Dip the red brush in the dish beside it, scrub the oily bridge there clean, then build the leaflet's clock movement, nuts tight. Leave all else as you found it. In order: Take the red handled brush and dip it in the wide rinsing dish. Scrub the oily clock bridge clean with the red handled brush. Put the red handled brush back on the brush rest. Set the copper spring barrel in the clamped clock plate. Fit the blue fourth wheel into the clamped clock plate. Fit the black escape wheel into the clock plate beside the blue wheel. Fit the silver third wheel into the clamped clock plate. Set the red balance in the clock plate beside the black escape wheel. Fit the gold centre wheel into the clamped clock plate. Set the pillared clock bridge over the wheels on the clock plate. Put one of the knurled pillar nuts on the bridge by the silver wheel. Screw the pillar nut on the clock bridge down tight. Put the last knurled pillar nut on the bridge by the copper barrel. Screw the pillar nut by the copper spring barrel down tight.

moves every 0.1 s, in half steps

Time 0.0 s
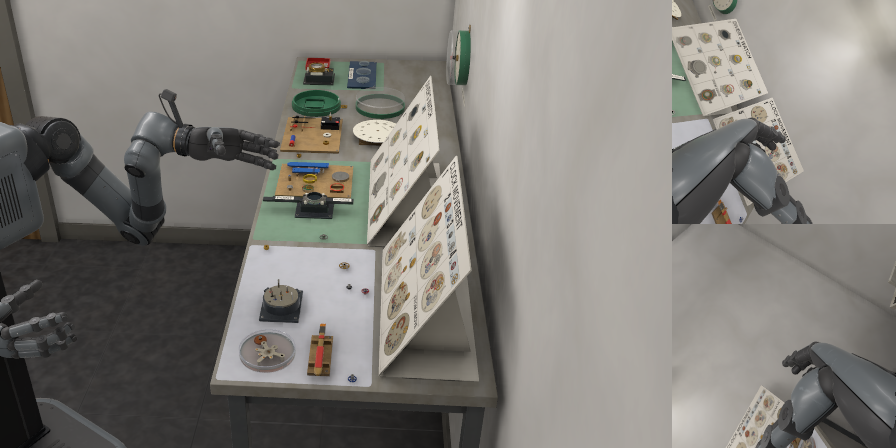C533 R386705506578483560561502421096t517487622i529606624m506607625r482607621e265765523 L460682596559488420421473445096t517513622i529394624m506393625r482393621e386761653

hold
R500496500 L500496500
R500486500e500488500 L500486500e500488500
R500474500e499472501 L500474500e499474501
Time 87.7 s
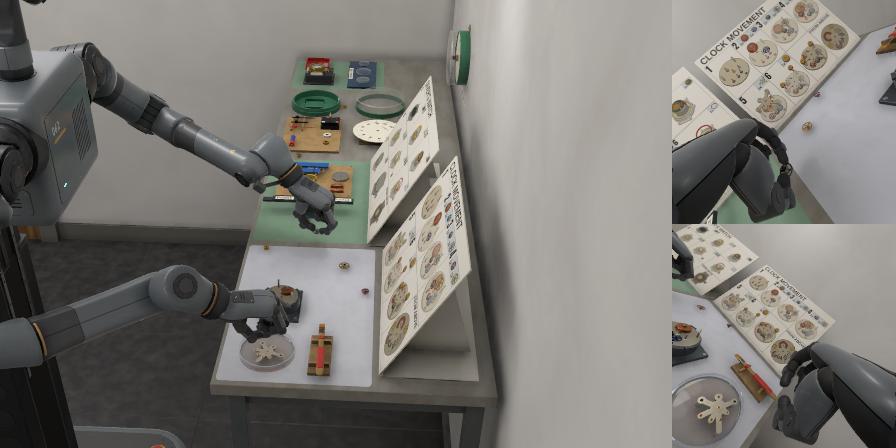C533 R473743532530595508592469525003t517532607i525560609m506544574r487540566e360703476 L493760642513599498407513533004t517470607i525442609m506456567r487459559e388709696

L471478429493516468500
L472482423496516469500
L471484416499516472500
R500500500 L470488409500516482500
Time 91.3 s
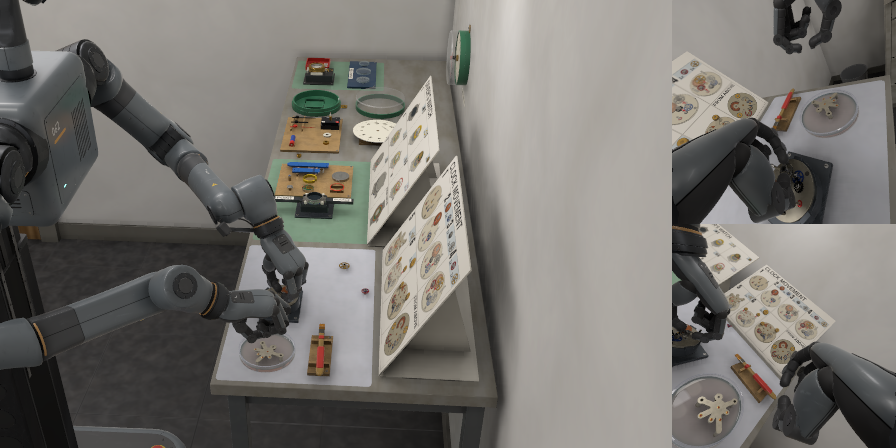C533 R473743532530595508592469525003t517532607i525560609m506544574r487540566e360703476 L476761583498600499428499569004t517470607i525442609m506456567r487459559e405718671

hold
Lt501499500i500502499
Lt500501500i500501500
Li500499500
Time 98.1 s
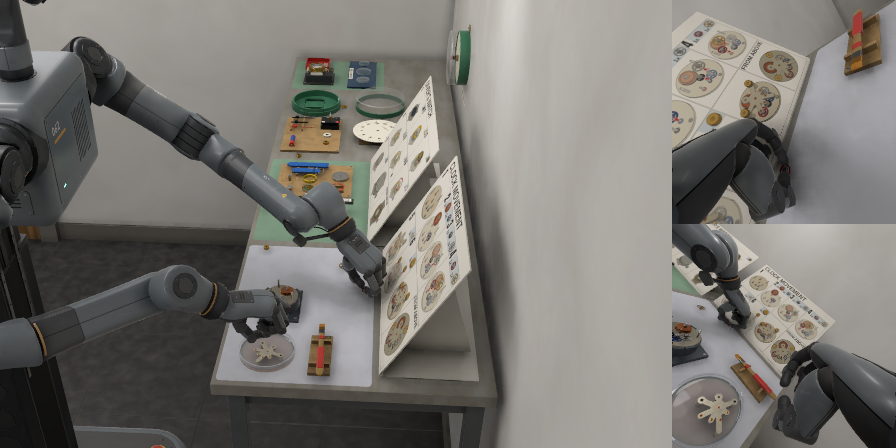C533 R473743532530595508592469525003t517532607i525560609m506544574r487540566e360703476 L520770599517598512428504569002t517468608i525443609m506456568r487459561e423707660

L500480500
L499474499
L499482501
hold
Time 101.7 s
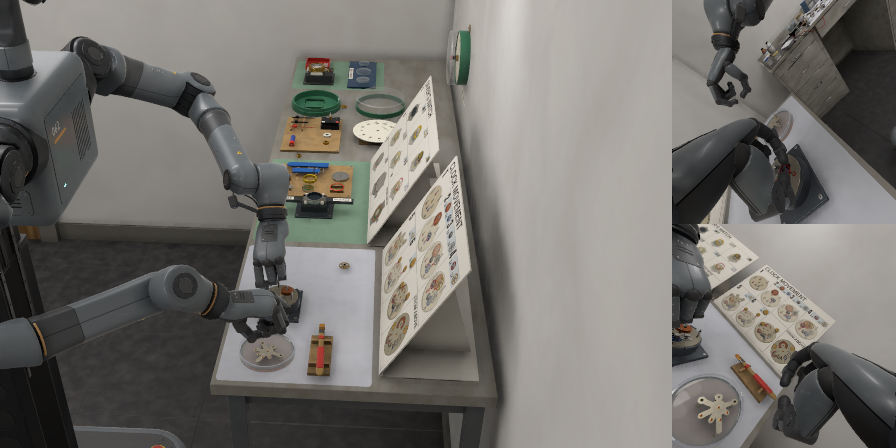C533 R473743532530595508592469525003t517532607i525560609m506544574r487540566e360703476 L469759589513599495506504600002t517468608i525443609m506456567r487458560e418694688

hold
hold
hold
L500500500505500509500
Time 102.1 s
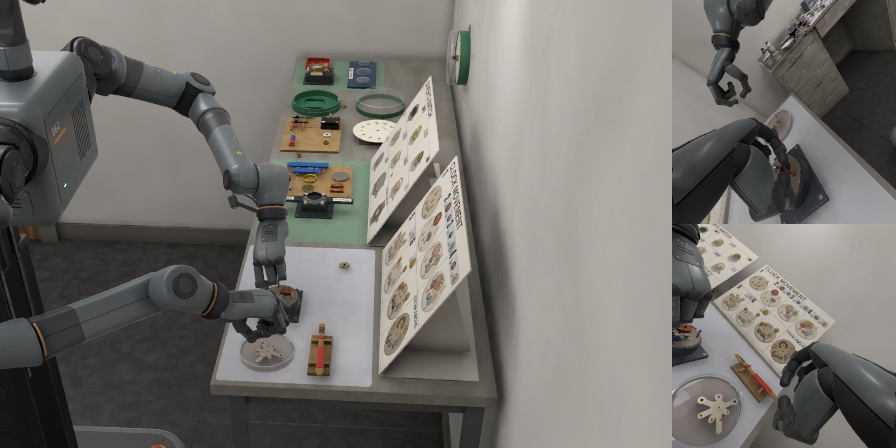C533 R473743532530595508592469525003t517532607i525560609m506544574r487540566e360703476 L469759589513599496506503600002t517468608i525443609m506456567r487458560e418694688

L500500500510500518500
hold
L500498500504500504500
hold
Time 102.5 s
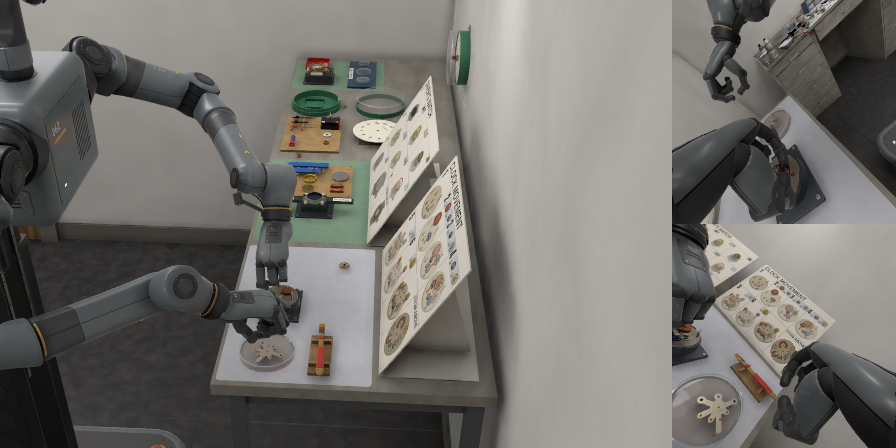C533 R473743532530595508592469525003t517532607i525560609m506544574r487540566e360703476 L469759589505600501506499600002t517468608i525443609m506456567r487458560e421693685

hold
hold
hold
hold
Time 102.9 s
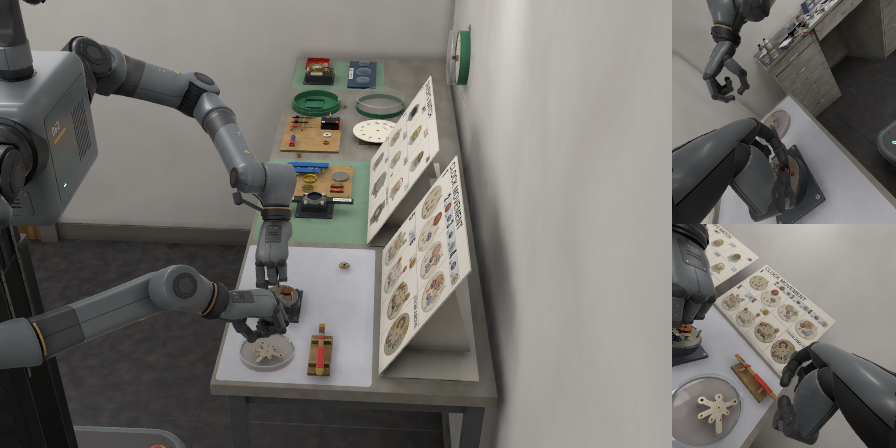C533 R473743532530595508592469525003t517532607i525560609m506544574r487540566e360703476 L469759590505600501506499600002t517468608i525443609m506456567r487458560e421693685

L501504499501500501500
L502506496503500503500
L502506496504500504500
L503506497504500504500
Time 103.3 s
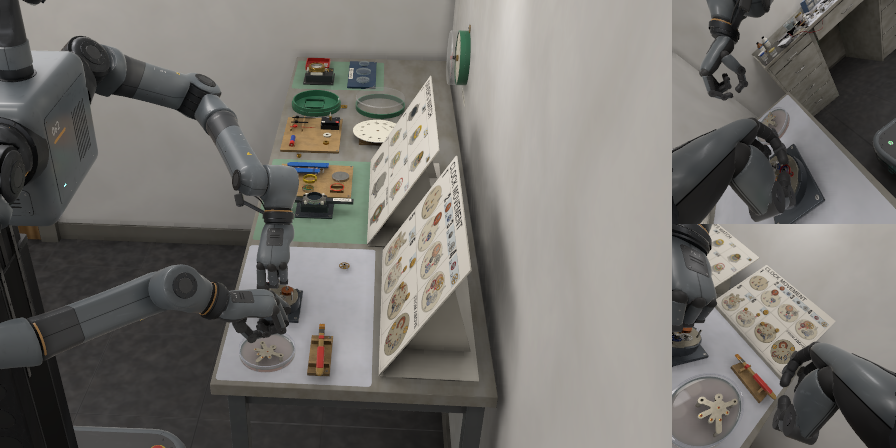C533 R473743532530595508592469525003t517532607i525560609m506544574r487540566e360703476 L469760589503600503506497600002t517468608i525443609m506456567r487458560e422693683

L501506499
L500506500
L499504501
hold
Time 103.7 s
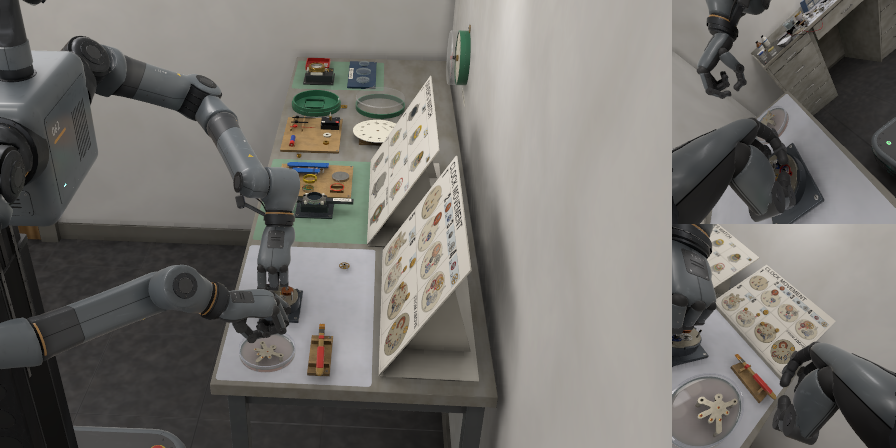C533 R473743532530595508592469525003t517532607i525560609m506544574r487540566e360703476 L469761589502600503506497600002t517468608i525443609m506456567r487458560e422693682

hold
L500500500
hold
hold
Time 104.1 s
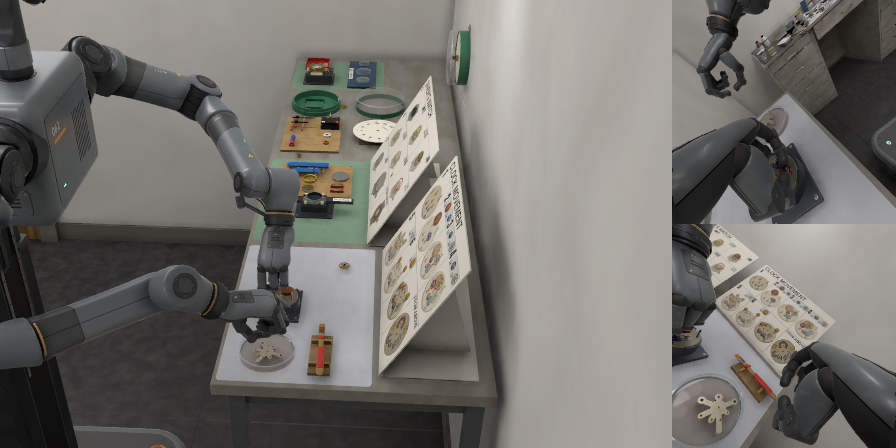C533 R473743532530595508592469525003t517532607i525560609m506544574r487540566e360703476 L469761589502600503506497600002t517468608i525443609m506456567r487458560e422693682

L500506500
L500510500
L500508500
hold
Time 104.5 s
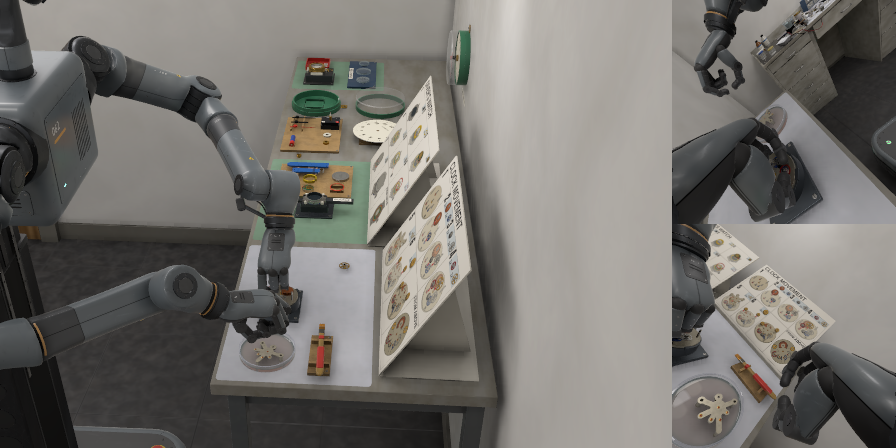C533 R473743532530595508592469525003t517532607i525560609m506544574r487540566e360703476 L469763589502600503506497600002t517468608i525443609m506456567r487458560e422694682

hold
hold
Lt500498499i500501500
Lt501500500i500501500
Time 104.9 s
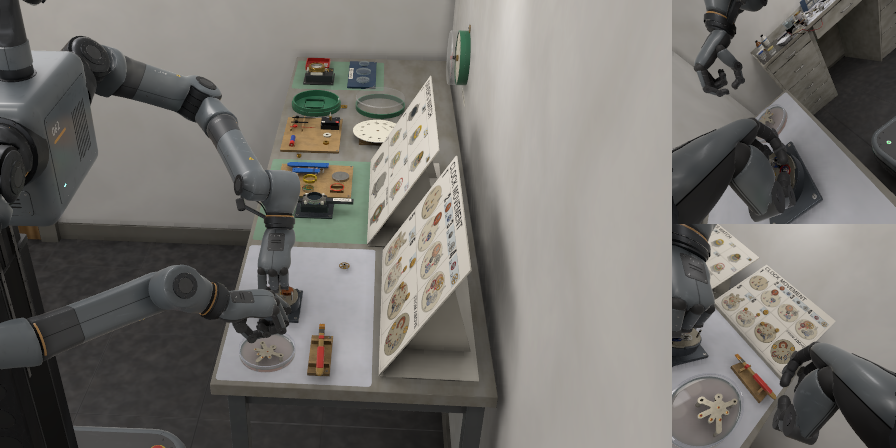C533 R473743532530595508592469525003t517532607i525560609m506544574r487540566e360703476 L469763589502600503506497600002t517468608i525443609m506456567r487458560e422694682

Lt500501500i500499500
Lt500502500i500498500
Lt500503500i500497500
Lt500501500i500497500m500500502r500500502
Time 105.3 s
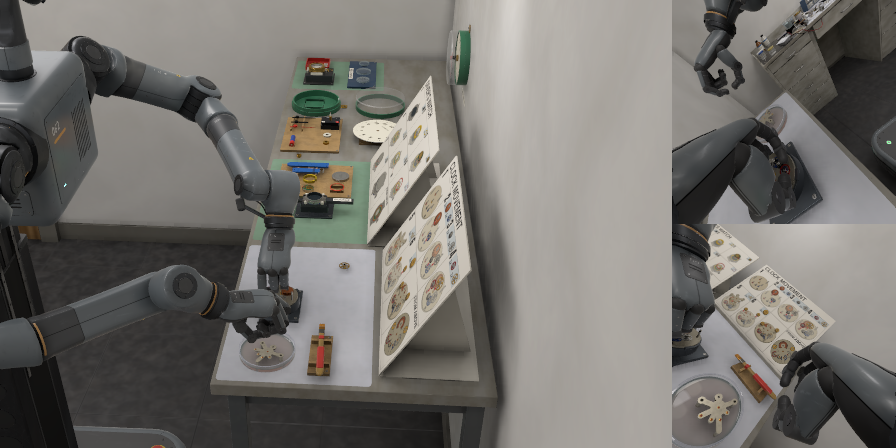C533 R473743532530595508592469525003t517532607i525560609m506544574r487540566e360703476 L469762589502600503506497600005t517471608i525441609m506456567r487458560e422694682

Lt500499500i500497500m500500505r500501504
Lm500500506r500501505
Lr500501504
Lm500500503
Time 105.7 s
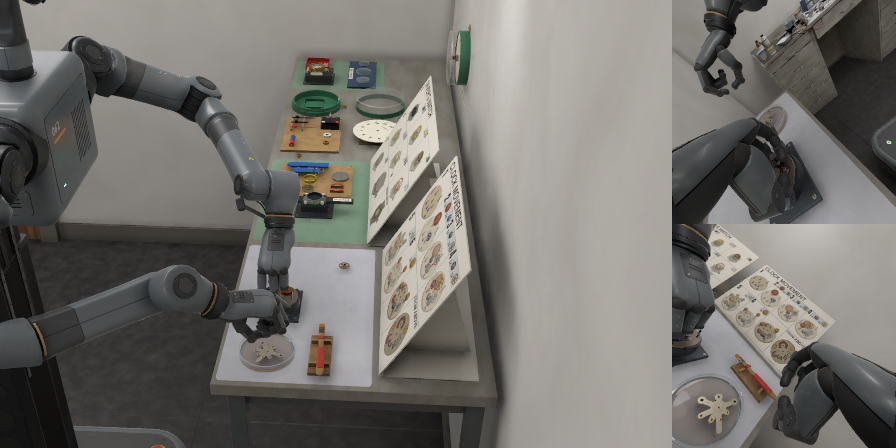C533 R473743532530595508592469525003t517532607i525560609m506544574r487540566e360703476 L469762589502600503506497600005t517469608i525438609m506456573r487460565e422694682

hold
Lr500500501
L500494500
L500482500
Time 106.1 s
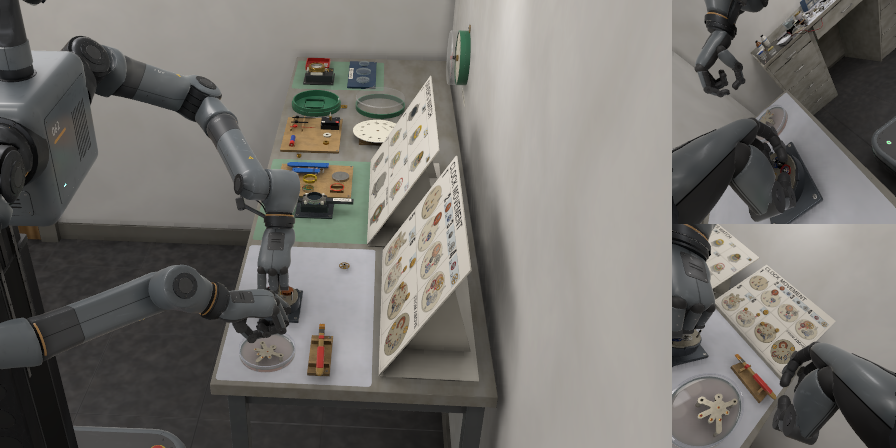C533 R473743532530595508592469525003t517532607i525560609m506544574r487540566e360703476 L469762589502600503506497600005t517469608i525438609m506456575r487460567e422694682

L500470500e508480506
L500464500e509478508
L499470501e505486506
Le501496501
